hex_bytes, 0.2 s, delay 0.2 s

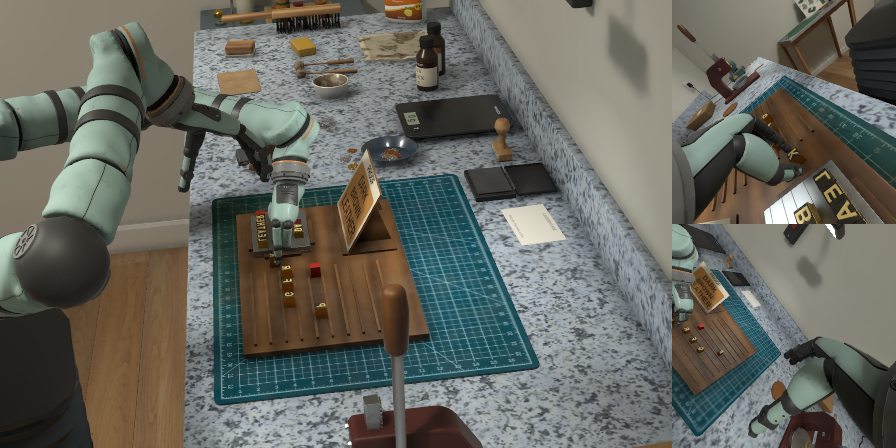R -181 626 1247, 0 100 0, 96 0 27, 81, tips 13 -10 103, 18 89 104, 3 90 105. L -153 915 1543, -17 98 -6, -10 4 99, 10, tips 13 -23 105, 13 -56 106, 6 -36 56. Base. Camera 952, -3 49 87, 100 6 0

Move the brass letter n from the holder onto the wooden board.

80080080080080080000080080080080080080080080080081D7F87718037F877EDD980080080080080F80080080180C800800800
